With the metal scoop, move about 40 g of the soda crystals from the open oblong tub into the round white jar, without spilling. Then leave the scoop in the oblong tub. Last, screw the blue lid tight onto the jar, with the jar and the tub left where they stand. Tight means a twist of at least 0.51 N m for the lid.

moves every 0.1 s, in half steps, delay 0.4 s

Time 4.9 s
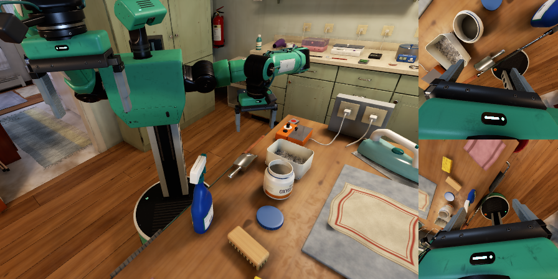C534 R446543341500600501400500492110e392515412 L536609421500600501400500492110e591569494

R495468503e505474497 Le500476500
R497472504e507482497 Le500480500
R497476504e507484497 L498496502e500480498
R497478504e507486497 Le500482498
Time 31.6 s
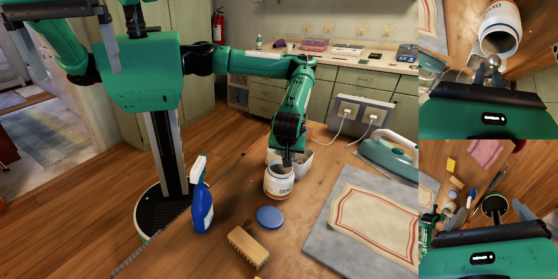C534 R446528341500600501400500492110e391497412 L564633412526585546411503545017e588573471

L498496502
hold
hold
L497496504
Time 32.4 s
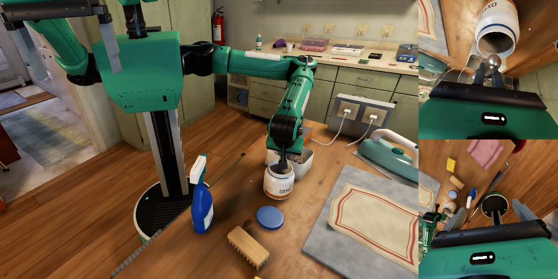C534 R446528341500600501400500492110e391497412 L564634412527584547411503546017e588574470

hold
hold
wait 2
L492496500500504498500
L486494499498508498500
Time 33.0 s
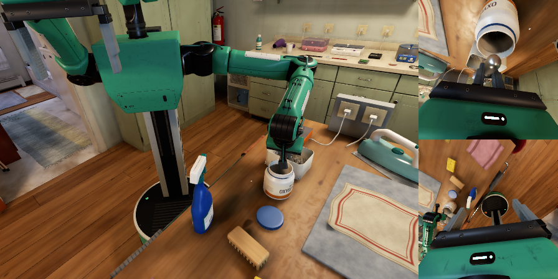C534 R447528341500600501400500492110e391497412 L564634412527584547411503546017e588574470

L476492497498514498500
L466488495496518499500
L460486488496520499500e493492472
L455486479496520497500e490490459
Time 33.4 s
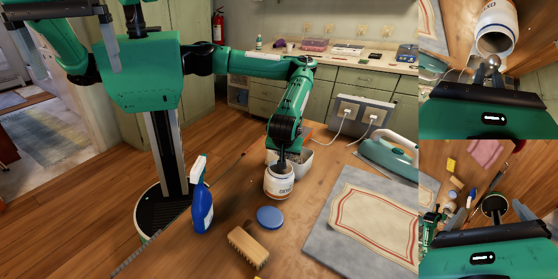C534 R447528341499600501400500492110e391497412 L562633412529584546413503548017e588574470

L449486470498522498500e486492448
L443488466498524500500e482496446
L438490465498528502500e479486441
L433494468498532502500e475480438
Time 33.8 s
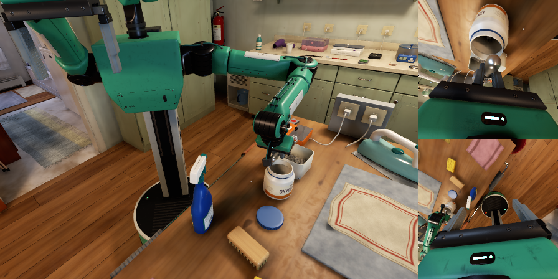C534 R446528341500600501400500492110e391497412 L555631409536585539420506560017e586573465

L432496470498536502500e473472438
L434498473498536502500e475464442
L440494476497534504500e475466450
L447490479494532509500e484472468
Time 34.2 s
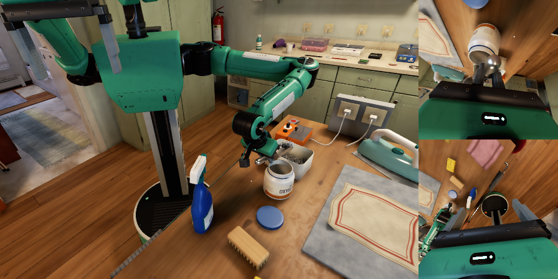C534 R447528341499600501400500492110e391497412 L542630401542586529435506575017e582570453

L466480487488522520500e506478511
L486468497484514531500e530486555
L505458505482506541500e543492590
L514456511481502547500
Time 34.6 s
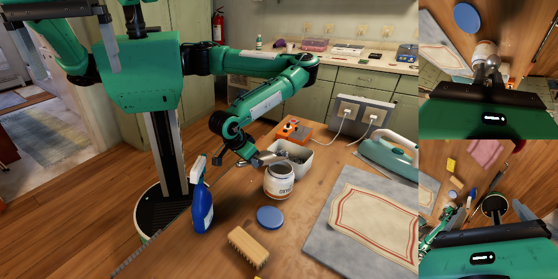C534 R446528341500600501400500492110e391497412 L529629396545588516456507589017e577563443

L520458512479500547500
L526460513479500547500
L531466516481500547500
L535468519481500547500
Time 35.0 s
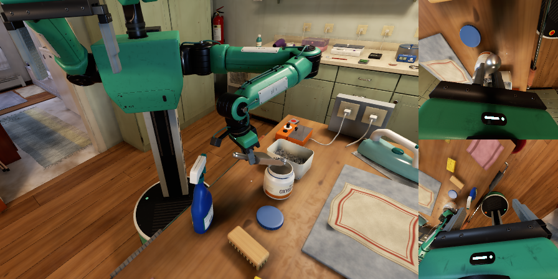C534 R447528341500600501400500492110e391497413 L529622396518598501460506591017e585561460

L539472520481500547500
L543474521481500547500
L546478523479500545500
L548480524479500545500
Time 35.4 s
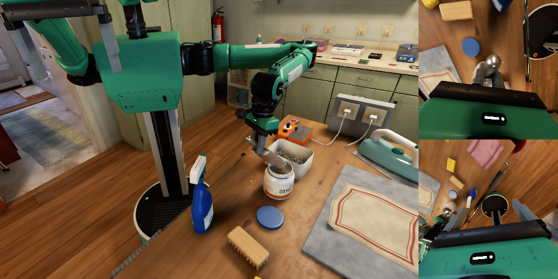C534 R446528341500600501400500492110e391497412 L536615399483598487458505590017e591562487

L552484525481500545500
L554490525481500545500
L556496527481500545500
Re509506496 L556498527479500545500e492514529
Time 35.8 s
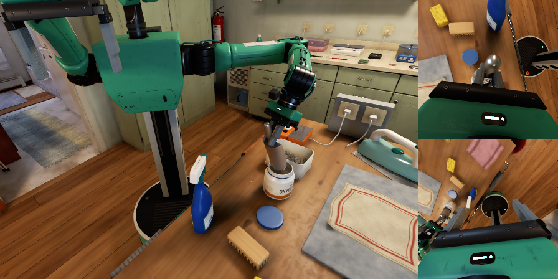C534 R447528341500600501400500492110e391498412 L546611403451583473456503590017e590563510

L554502527479502545500e495518513
L550506526481502543500
L537508519485500534500
L522506512489500522500
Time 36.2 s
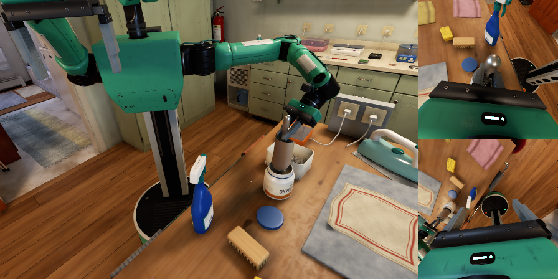C534 R446528341500600501400500492110e391498412 L558610408427557463455500589017e588565521

L515504509493500515500e499526494
L515504509493500515500e496550499
L517504509493500515500e494558499
L516508511493500517500e495556493
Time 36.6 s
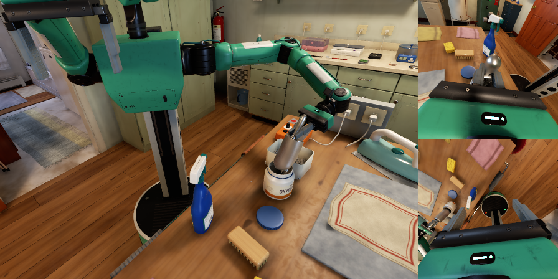C534 R447528341499600501400500492110e391498412 L567612412415532458455499589017e588566521

L518510512492500519500e493558493
L513506509493500515500e494552491
L502498502497500506500e495528495
L492492500501500496500
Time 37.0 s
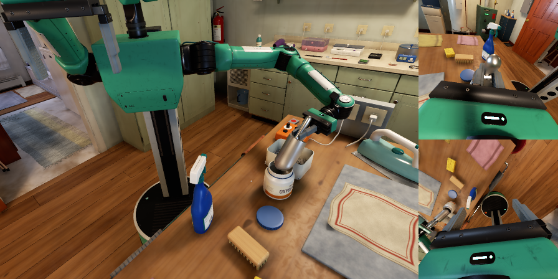C534 R447528341500600501400500492110e391497412 L571613413412520457455498589017e586578521

L488488500504500493500
L486488499504500491500
L484484497504500489500
L481476494507500485500
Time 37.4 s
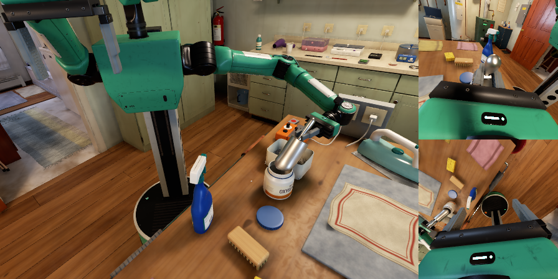C534 R447528341499600501400500492110e391497412 L573614414411514456456498590017e585585521

L473464491508500479500
L465456491511500474500
L463454491512498470500
L471460500514496468500
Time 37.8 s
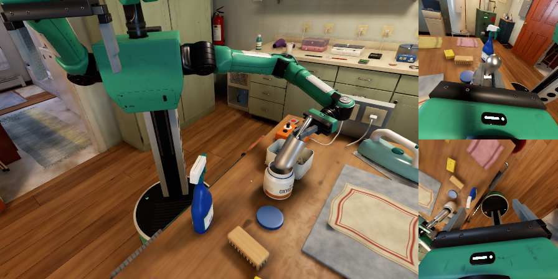C534 R447528341500600501400500492110e391497412 L570611413413523457456498590017e585584523

L486470518518492469500
L503482535521488467500
L515494548521484465500
L520502553523482464500
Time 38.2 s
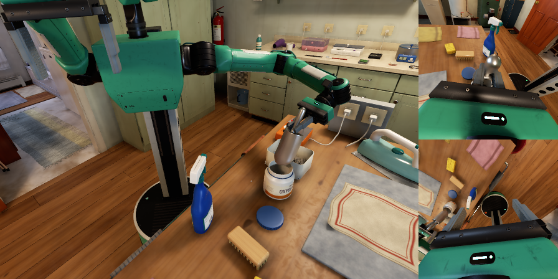C534 R446528341500600501400500492110e391497412 L563603411421546459454500589017e585580524

L522510555523482464500
L525518552523482466500
L525530548523482466500
L526540546523482466500
